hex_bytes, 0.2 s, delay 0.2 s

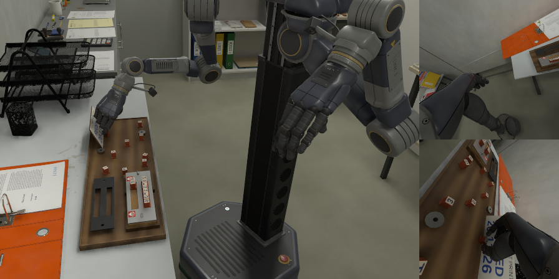R -338 677 1115, -40 91 6, -15 0 -99, 11, tips 15 28 124, 15 65 126, 6 43 75, -10 40 66, -21 39 59. L 181 349 569, 0 100 0, 80 0 61, 96, tips 15 12 123, 21 -106 124, 4 -106 125, -13 -107 122, -28 -104 102. Base. Camera 1461, 2 54 84, 100 -4 0

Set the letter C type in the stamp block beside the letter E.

800800800800800800FFF80182680080E7C1802800800800800800800800800800800800800800800800000800800800800800800800800800800800800800800800800800800
